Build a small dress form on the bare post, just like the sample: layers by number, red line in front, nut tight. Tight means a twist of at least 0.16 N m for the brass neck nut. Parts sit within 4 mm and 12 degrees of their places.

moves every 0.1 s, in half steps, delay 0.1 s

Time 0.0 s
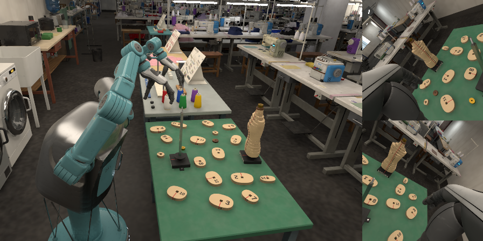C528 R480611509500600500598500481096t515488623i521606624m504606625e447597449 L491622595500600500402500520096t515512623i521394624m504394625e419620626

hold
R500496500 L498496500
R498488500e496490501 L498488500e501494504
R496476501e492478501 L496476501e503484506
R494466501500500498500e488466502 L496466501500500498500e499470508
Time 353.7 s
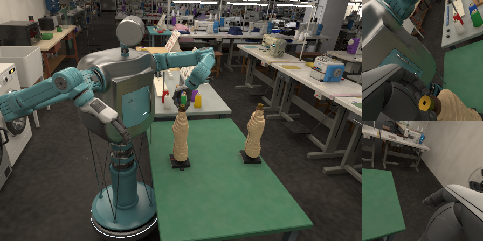C528 R449614437517595525583500444096t515489623i521603625m504604625e358602456 L507634543500600500584500446034t515478624i524429625m507428625e537583595

L500500500500396500500t500502500e521490587
L500500500500390502500
L500498500498390502500e509486602
L500500500498390500500t500499500e499476601
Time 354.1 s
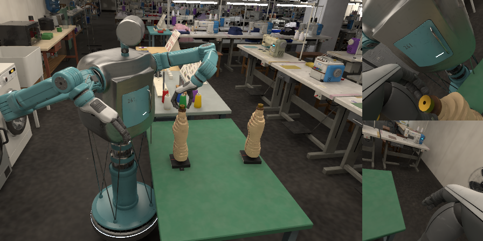C528 R449614437517595525583500444096t515489623i521603625m504604625e358602456 L507634543500600501598500520037t515480624i524428625m507427625e540581613

L500500500498390500500
L500500500500392500500e478450580
L500498500498396500500
L500498500498410500500e459422537
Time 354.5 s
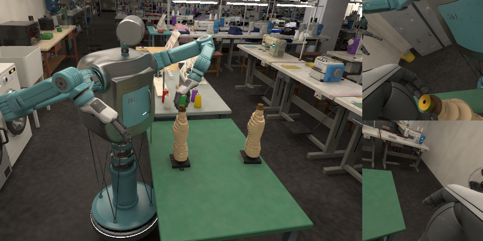C528 R449614437517595525583500444096t515489623i521603625m504604625e358602456 L507634543501600501556499583037t515479624i524428625m507427625e536571629

L498498500498426502500
L500498500500434500500
L500498500500438500500e440414482
L498500500500440500500e454440480
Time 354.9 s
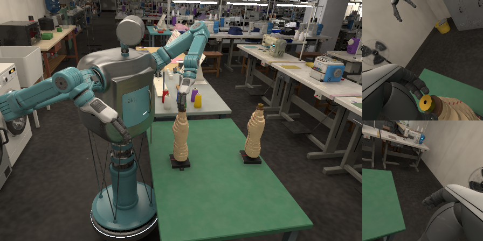C528 R449614437517595525583500444096t515489623i521603625m504604625e358602456 L507634543500600500510500600037t515479624i524428625m507427625e525553630

L498502500500440500500e484478484
L500500500500440500500e508506487
L502500500500428500500e524522473
L502498498500408500500e513508443
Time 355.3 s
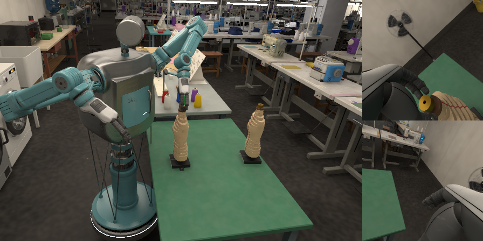C528 R449614437517595525583500444096t515489623i521603625m504604625e358602456 L507634543500600501465499594037t515479624i524428625m507427625e525553626

L501498496498392500500
L498500498498388500500e455458392
L498500500500388500500
L500500500500388500500e453482395
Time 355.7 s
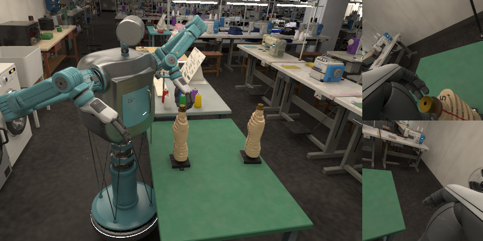C528 R449614437517595525583500444096t515489623i521603625m504604625e358602456 L507634543500600500409500542037t515479624i524428625m507427625e518547606

L500500500502388500500e468504403
L500500500502390500500
L498500500502390500500
L498502502502390500500
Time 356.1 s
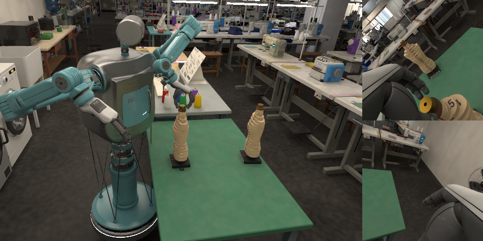C528 R449614437517595525583500444096t515489623i521603625m504604625e358601456 L507634543500600500407500464037t515479624i524428625m507427625e512548588

L500502500502390500500
L500502500502390500500e465502457
L498500500502398500500t500494500i499506500m500505500e428476461
L498498500500412498500t500489500i499510500m500511500e412468465
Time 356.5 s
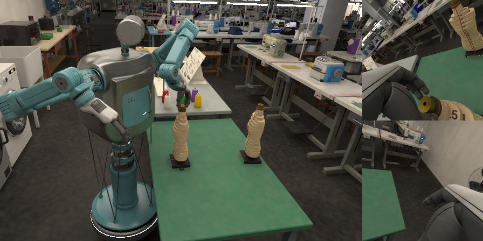C528 R449614437517595525583500444096t515489623i521603625m504604625e358602456 L507634543499600501459501409035t515478624i524429625m507428625e504549579

L498498498498434498500t500497500i499501500m500501500e429480471
L500498498498456500500t501491498i500503499m499503499e456492480
L502500500500478502500t502486496i499504498m499503498
L500500502500496502500t502482495i499510498m499509498
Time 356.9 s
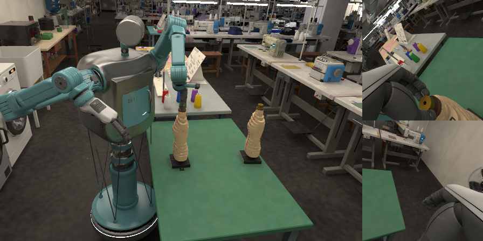C528 R449614437517595525583500444096t515489623i521603625m504604625e358602456 L507634542500600500493500400022t515471624i523434625m506433624e494546574

L500500502500512500500
L500500502500524500500e511498507
L500500502500544500500t501484495e530502516
L499502504502566500500e551508527
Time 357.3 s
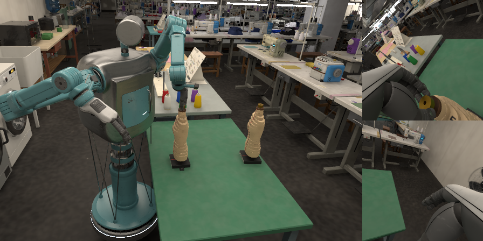C528 R449614437517595525583500444096t515489623i521603625m504604625e358602456 L507634542500600500477500403020t516471624i523436625m506436625e496546576

L501502504500586500500e566516535
L502500502500602500500e569518541
L502500502498610500500
L502500502498612500500
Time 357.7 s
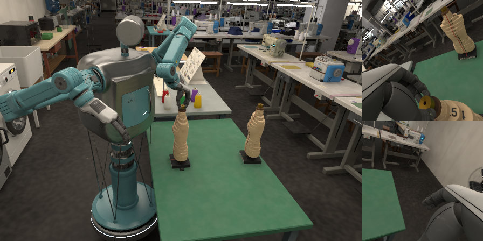C528 R449614437517595525583500444096t515489623i521603625m504604625e358602456 L507634542500600500420500440020t516471624i523436625m505436624e508548584

L502500502500612500500
L502500502500612500500e555512572
L504500501500612500500
L504500501500614500500
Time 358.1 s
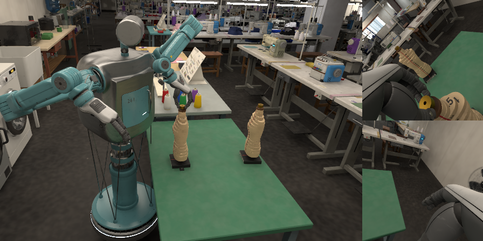C528 R449614437517595526583500444096t515489623i521603625m504604625e358602456 L507634542500600500401500515020t516471624i523436625m505436624e518549598

L502500500500614500500
L502502500500612500500
L504502501498608500500e546554615
L502500500498604500500
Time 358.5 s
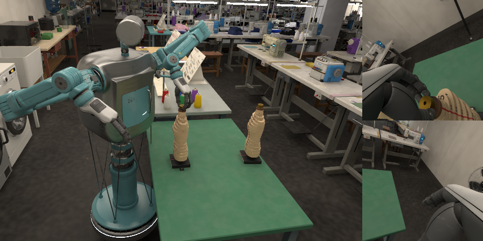C528 R449614437517595525583500444096t515489623i521603625m504604625e358602456 L507634543500600500441500581020t516471624i523436625m505436624e529558620

L502500500500598500500
L502502500500588502500t499483495m501504498e517540557
L502500500498582502500
L502500498498580500500e526562519
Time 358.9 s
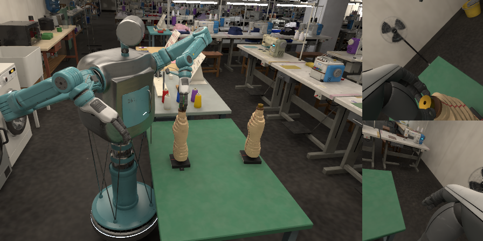C528 R449614437517595525583500444096t515489623i521603625m504604625e358602456 L507634543500600501502499600020t515470624i523435625m506435625e533567632

L502500498498582500500e536590503
L502500498500584502500e538602485
Re498498500 L502500498500592502500e533594464
L502502498500602500500
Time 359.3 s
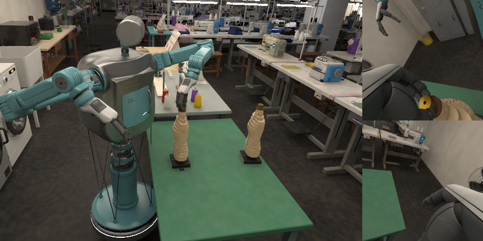C528 R449614437517595525583500444096t515489623i521603625m504604625e358602456 L507634543500600500558500581020t515470624i524435625m507434625e540585630

L502502498500610500500
L500500498500614502500
L500500498500614502500t501486496m499507498e499518399
L500500500500614500500
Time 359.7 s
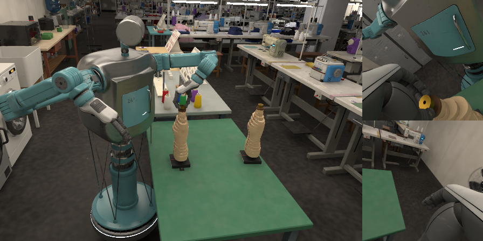C528 R449614437517595525583500444096t515489623i521603625m504604625e358602456 L507634543500600500599500516020t514469624i524435625m506434625e542593612

L498500500500614500500e481494395
L498500500500612500500
L498500500500602500500e472482416
L498500500500590500500e472466436
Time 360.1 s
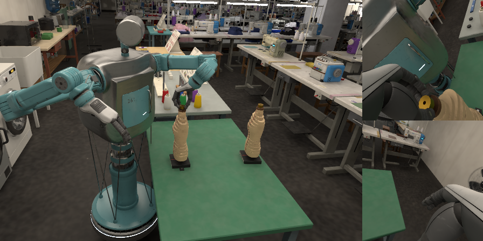C528 R449614437517595525583500444096t515489623i521603625m504604625e358602456 L507634542499600499581500442020t514470624i523435625m506435625e538592593

L498500502500568498500e475458457
L498500502500546498500e481464473
L500500502500524500500
Le495488493
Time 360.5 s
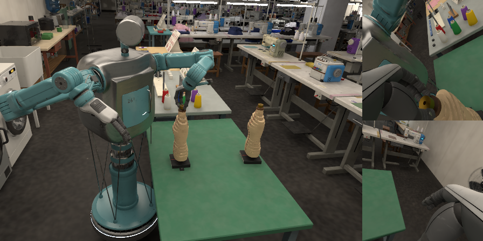C528 R449614437517595525583500444096t515489623i521603625m504604625e358602456 L507634542500600500555500417020t514470624i523436625m506435625e534585587

hold
hold
Li499506498m501505498
L500502502500498498500t501493498i500503499m500502499
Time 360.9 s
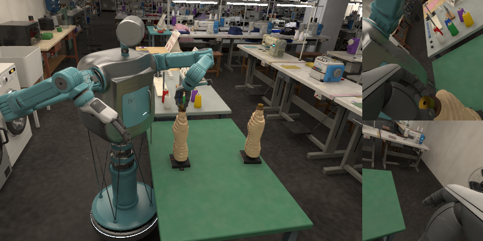C528 R449614437517595525583500444096t515489623i521603625m504604625e358602456 L507634542499600500555500416020t514470624i523436625m506435625e534584587

L500502502500494498500t500501500i500499500m499500500
L500500502500488500500t500501500m499499500
L500500502500478500500t500501500i500498500m500498500
L500502500500466500500t500501500i500497500m500497500
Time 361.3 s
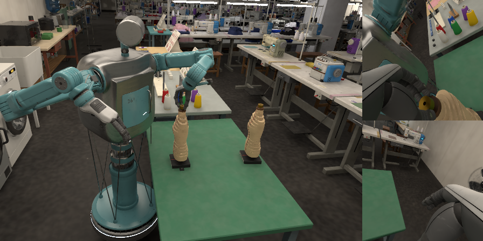C528 R449614437517595525583500444096t515489623i521603625m504604625e358602456 L507634543500600500562500421023t514473624i524435625m505434625e534584588

L500500500500444500500t500503500i500496500m500496500e514498534
L500500500500424500500t501507500i500494500m501495500
L500500500500408500500e521492571
L500502502500398502500t501504500
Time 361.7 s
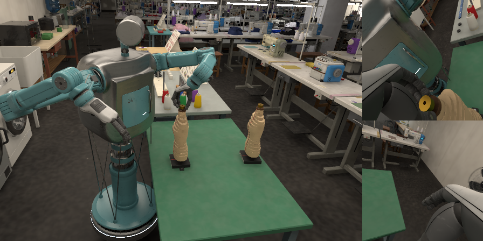C528 R449614437517595525583500444096t515489623i521603625m504604625e358602456 L507634543501600500592499462034t514478624i524429625m506429625e538584598

L502498500500392502500e518488599
L502498500500388500500m500499500
L500498500498388500500e499476601
L498500500498390500500
